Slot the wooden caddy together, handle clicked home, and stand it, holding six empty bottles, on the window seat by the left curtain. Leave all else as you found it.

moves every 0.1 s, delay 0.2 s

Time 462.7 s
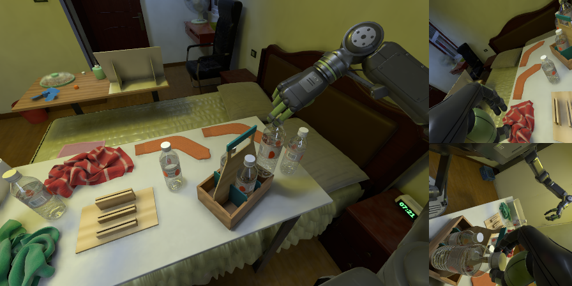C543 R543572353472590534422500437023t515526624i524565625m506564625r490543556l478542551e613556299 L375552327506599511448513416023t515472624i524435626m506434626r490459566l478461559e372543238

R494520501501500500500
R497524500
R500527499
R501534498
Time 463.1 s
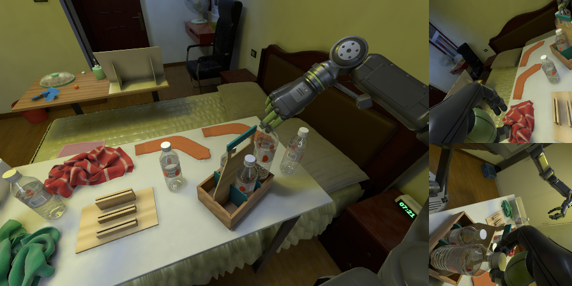C543 R540581355473589536422502437023t515526624i524565625m506564625r490543556l478542551e613558299 L375553327506599511448513416023t515472624i524435626m506434626r490459566l478461559e372543238

R500538498e504503494
R500534499
R500525499
R500514499
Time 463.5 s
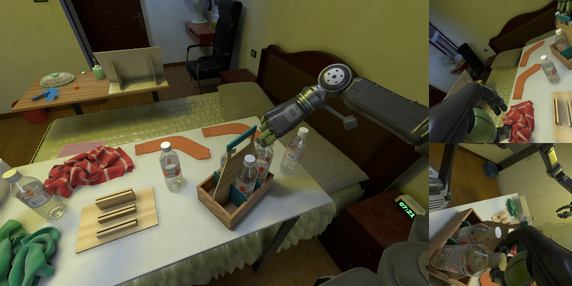C543 R539597355473589536422502437023t515526624i524565625m506564625r490543556l478542551e615560297 L375553327506599511448513416023t515472624i524435626m506434626r490459566l478461559e372543238

hold
hold
Rt501509498i500495499m500496499
Rt500503500i500498500m500499500
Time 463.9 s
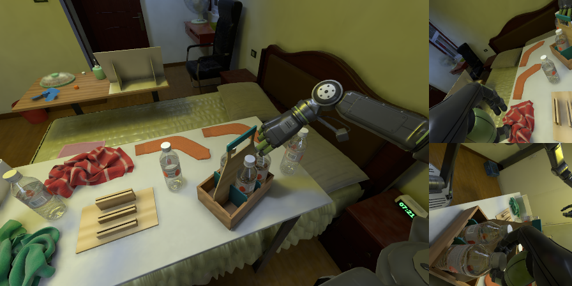C543 R540602355472589537422502437023t515527624i523565625m506564625r490543556l478542551e615560296 L375553327506599511448513416023t515472624i524435626m506434626r490459566l478461559e372543238

Rt500499500i500501500m500501500
Rt500497500i499503500m500503500
Rt500495500i500505500m500505500
Rt500488500i500512500m500514500r500498504l500498503
Rt500491500m500511500r500499504l500499503
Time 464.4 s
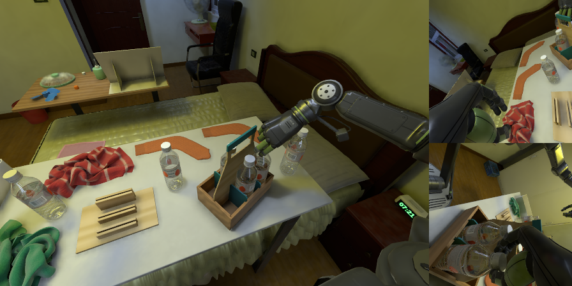C543 R540602355473589536422502437029t515523625i523568626m506567625r490543556l478542551e615560296 L375553327506599511448513416023t515472624i524435626m506434626r490459566l478461559e372543238

Rt500495500i500507500r500498507l501498506
Rl501499503
Rr499500504
Rr500500502l500500502
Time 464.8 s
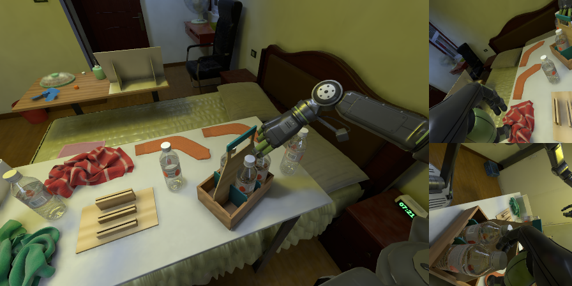C543 R540602354473589536422502437048t514515625i524578626m506578625r490541562l478540555e615561296 L375553327506599511448513416023t515472624i524435626m506434626r490459566l478461559e372543238

Rr500500502
R500498499
R500489499r500500502l500500502
R501480500
R504478502498504499500
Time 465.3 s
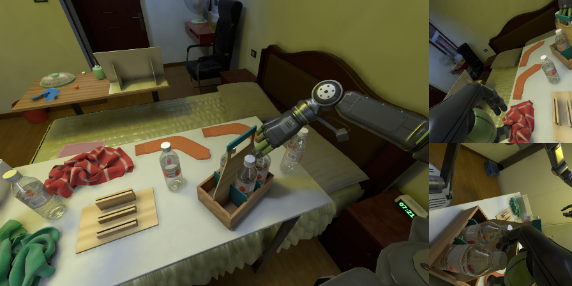C543 R540602354473589536422502437048t515515625i524578626m506578625r490541565l478540558e615560296 L375553327506599511448513416023t515472624i524435626m506434626r490459566l478461559e372543238

R509482505495508499500l501499501
R516487509493511498500
R521491513492513498500
R523494515491515498500
